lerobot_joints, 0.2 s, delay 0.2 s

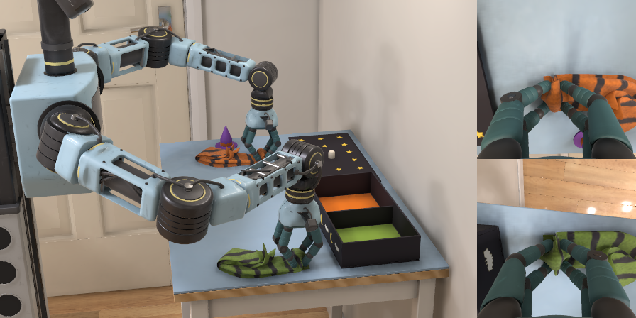R joints 68 43 -72 88 76 -94 -144, 512 -224 18, -5 -1 -100, -99 -10 5, 6, tips 19 -11 131, 19 11 132, -19 11 132, -19 -10 132. L joints 91 54 -104 79 95 -79 29, 525 339 17, -5 0 -100, -100 -8 5, 10, tips 19 12 131, 19 -15 131, -19 -16 131, -19 13 131. Torso joints 602. Base. Camera 224 -1644 861, 11 91 -39, 99 -13 -3
{"right_j1.pos": 68.2, "right_j2.pos": 43.4, "right_j3.pos": -72.3, "right_j4.pos": 87.7, "right_j5.pos": 75.6, "right_j6.pos": -93.8, "right_j7.pos": -144.3, "right_grip.pos": 6, "right_thumb_x.pos": 18.6, "right_thumb_y.pos": -11.3, "right_thumb_z.pos": 131.1, "right_index_x.pos": 18.6, "right_index_y.pos": 11.3, "right_index_z.pos": 131.8, "right_middle_x.pos": -18.6, "right_middle_y.pos": 10.7, "right_middle_z.pos": 131.7, "right_ring_x.pos": -18.6, "right_ring_y.pos": -10.5, "right_ring_z.pos": 131.5, "left_j1.pos": 90.8, "left_j2.pos": 53.6, "left_j3.pos": -104.2, "left_j4.pos": 79.2, "left_j5.pos": 94.5, "left_j6.pos": -79.4, "left_j7.pos": 29.2, "left_grip.pos": 9, "left_thumb_x.pos": 18.5, "left_thumb_y.pos": 11.6, "left_thumb_z.pos": 131.1, "left_index_x.pos": 18.6, "left_index_y.pos": -14.8, "left_index_z.pos": 130.6, "left_middle_x.pos": -18.6, "left_middle_y.pos": -15.5, "left_middle_z.pos": 130.6, "left_ring_x.pos": -18.6, "left_ring_y.pos": 13.2, "left_ring_z.pos": 130.9, "t1.pos": 602.4, "forward.pos": 0.0, "left.pos": 0.0, "turn_left.pos": 0.0}

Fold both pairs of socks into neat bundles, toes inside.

{"right_j1.pos": 67.6, "right_j2.pos": 44.2, "right_j3.pos": -72.3, "right_j4.pos": 89.1, "right_j5.pos": 75.8, "right_j6.pos": -93.7, "right_j7.pos": -143.7, "right_grip.pos": 0, "right_thumb_x.pos": 18.6, "right_thumb_y.pos": -10.0, "right_thumb_z.pos": 131.2, "right_index_x.pos": 18.6, "right_index_y.pos": 6.0, "right_index_z.pos": 131.0, "right_middle_x.pos": -18.6, "right_middle_y.pos": 2.7, "right_middle_z.pos": 130.9, "right_ring_x.pos": -18.6, "right_ring_y.pos": -4.6, "right_ring_z.pos": 131.0, "left_j1.pos": 90.6, "left_j2.pos": 54.5, "left_j3.pos": -104.3, "left_j4.pos": 80.7, "left_j5.pos": 94.2, "left_j6.pos": -79.3, "left_j7.pos": 29.9, "left_grip.pos": 0, "left_thumb_x.pos": 18.5, "left_thumb_y.pos": 3.7, "left_thumb_z.pos": 131.3, "left_index_x.pos": 18.6, "left_index_y.pos": -15.0, "left_index_z.pos": 130.7, "left_middle_x.pos": -18.6, "left_middle_y.pos": -17.1, "left_middle_z.pos": 130.6, "left_ring_x.pos": -18.6, "left_ring_y.pos": 5.6, "left_ring_z.pos": 130.9, "t1.pos": 601.9, "forward.pos": 0.0, "left.pos": 0.1, "turn_left.pos": 0.0}
